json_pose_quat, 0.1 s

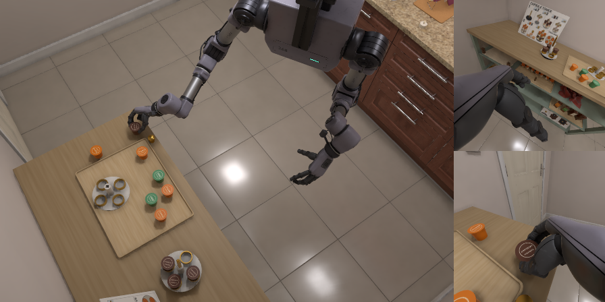R 402 -584 49, 59 -17 -79, -27 -96 0, 36, tips 15 21 124, 23 73 125, 5 73 125, -11 40 62, -27 38 56. L 357 143 208, -2 -72 -69, -95 -20 23, 96, tips 15 12 123, 26 -105 124, 5 -106 125, -16 -106 122, -40 -102 103. Base. Camera 1158 191 1614, -46 -20 -87, -43 90 2
{"right": {"position": [0.402, -0.584, 0.049], "rotation": [0.044, 0.936, -0.129, 0.323], "gripper": 0.036, "thumb": [0.015, 0.021, 0.124], "index": [0.023, 0.073, 0.125], "middle": [0.005, 0.073, 0.125], "ring": [-0.011, 0.040, 0.062], "little": [-0.027, 0.038, 0.056]}, "left": {"position": [0.357, 0.143, 0.208], "rotation": [0.322, 0.741, -0.546, 0.223], "gripper": 0.096, "thumb": [0.015, 0.012, 0.123], "index": [0.026, -0.105, 0.124], "middle": [0.005, -0.106, 0.125], "ring": [-0.016, -0.106, 0.122], "little": [-0.040, -0.102, 0.103]}, "base": [0.000, 0.000, 0.000]}

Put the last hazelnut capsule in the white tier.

{"right": {"position": [0.410, -0.578, 0.085], "rotation": [0.042, 0.939, -0.116, 0.320], "gripper": 0.021, "thumb": [0.016, 0.035, 0.121], "index": [0.022, 0.064, 0.124], "middle": [0.005, 0.066, 0.123], "ring": [-0.011, 0.040, 0.059], "little": [-0.027, 0.038, 0.055]}}
